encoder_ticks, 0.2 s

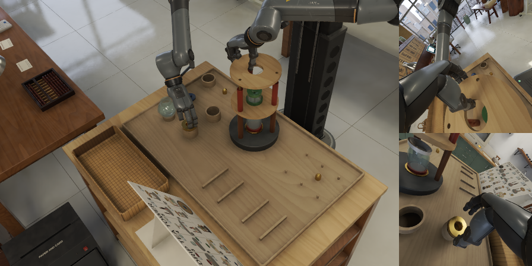R joints 73 29 -92 69 109 -31 -35, 615 39 100, 1 2 -100, 25 97 2, 71, tips 17 3 124, 28 91 125, 6 90 125, -13 40 67. L joints 66 93 -63 135 117 -49 -33, 434 145 331, 1 -1 -100, -14 99 -1, 51, tips 16 -13 124, 27 -81 125, 6 -80 124, -13 -42 56. Torso joints 774. Base. Camera 1092 943 1173, -33 -57 -75, -81 58 -9
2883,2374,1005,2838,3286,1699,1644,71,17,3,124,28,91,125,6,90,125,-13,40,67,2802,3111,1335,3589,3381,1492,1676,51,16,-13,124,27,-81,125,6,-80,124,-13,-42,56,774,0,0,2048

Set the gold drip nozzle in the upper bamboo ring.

2883,2375,1004,2839,3286,1700,1645,72,17,3,124,27,91,125,6,91,125,-13,41,66,2801,3110,1334,3594,3378,1493,1676,37,20,-49,114,25,-60,121,6,-62,119,-13,-42,56,774,0,0,2048
